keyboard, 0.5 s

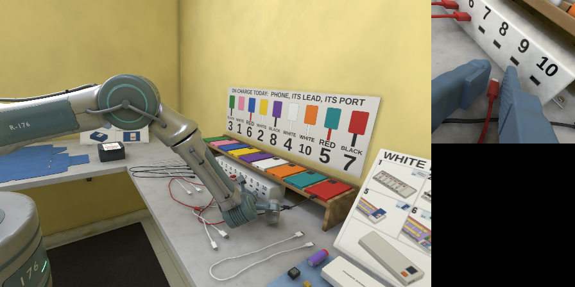R 158 406 710, 33 32 89, 94 -12 -31, 16. Base. Camera 426, 1 28 96, 100 -4 0

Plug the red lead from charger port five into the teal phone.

> a1 f1 x6
